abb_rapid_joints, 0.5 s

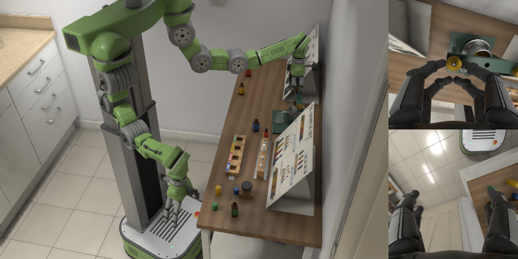R joints 20 -30 74 70 117 151 7, 413 -319 172, 0 0 -100, 0 100 0, 126, tips 18 -74 147, 18 74 147, -18 74 147, -18 -74 147. L joints 44 26 38 41 131 133 -151, 475 579 175, 0 0 -100, 53 -85 0, 27, tips 18 22 147, 18 -21 147, -18 -8 143, -18 8 143. Torso joints 807. Base. Camera 1014 -1020 1350, -45 61 -66, 83 55 -6
T_ROB_R: MoveAbsJ [20.3,-29.6,73.9,69.8,117.1,151.3,6.8], vmax, fine, tool0;
T_ROB_R: g_MoveTo 126.1;
T_ROB_R: Set_thumb [18.4,-73.9,146.7];
T_ROB_R: Set_index [18.4,73.7,146.7];
T_ROB_R: Set_middle [-18.4,73.7,146.7];
T_ROB_R: Set_ring [-18.4,-73.7,146.7];
T_ROB_L: MoveAbsJ [44.1,26.4,38.2,40.7,131.3,132.5,-150.8], vmax, fine, tool0;
T_ROB_L: g_MoveTo 26.9;
T_ROB_L: Set_thumb [18.4,22.1,147.0];
T_ROB_L: Set_index [18.4,-20.8,146.9];
T_ROB_L: Set_middle [-18.4,-8.4,142.7];
T_ROB_L: Set_ring [-18.4,7.7,142.7];
Set_torso [807.4];
Set_base [0.0,0.0,0.0];

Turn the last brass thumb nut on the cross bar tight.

T_ROB_R: Set_index [18.4,73.6,146.7];
T_ROB_R: Set_middle [-18.4,73.6,146.7];
T_ROB_R: Set_ring [-18.4,-73.6,146.7];
T_ROB_L: MoveAbsJ [42.2,31.2,27.9,47.7,128.9,135.7,-90.1], vmax, fine, tool0;
T_ROB_L: g_MoveTo 35.5;
T_ROB_L: Set_thumb [18.4,25.3,146.9];
T_ROB_L: Set_index [18.4,-25.8,146.9];
T_ROB_L: Set_middle [-18.4,-24.1,146.6];
T_ROB_L: Set_ring [-18.4,23.3,145.8];
Set_base [-0.1,-0.1,0.0];
